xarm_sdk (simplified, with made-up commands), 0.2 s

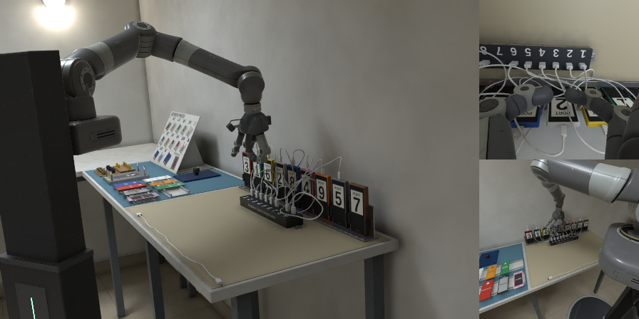R 594 -292 175, 7 2 -100, 59 81 6, 15, tips 0 -20 158, 30 122 160, 0 18 160, -30 125 157. Base. Camera -992 -1081 537, 86 47 -19, 46 -88 -7
arm.set_servo_cartesian([594.2, -292.1, 174.9, 176.8, 2.7, 143.6])
arm.set_gripper_position(82)
arm.move_thumb(0.0, -20.1, 157.8)
arm.move_index(30.3, 121.7, 159.6)
arm.move_middle(0.0, 17.8, 160.3)
arm.move_ring(-30.3, 124.7, 157.1)
base.move(0.0, 0.0, 0.0)

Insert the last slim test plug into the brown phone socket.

arm.set_servo_cartesian([588.8, -288.9, 207.3, 176.9, 2.4, 143.6])
arm.set_gripper_position(79)
arm.move_index(30.3, 125.6, 155.8)
arm.move_middle(0.0, 18.4, 160.5)
arm.move_ring(-30.3, 125.0, 156.8)
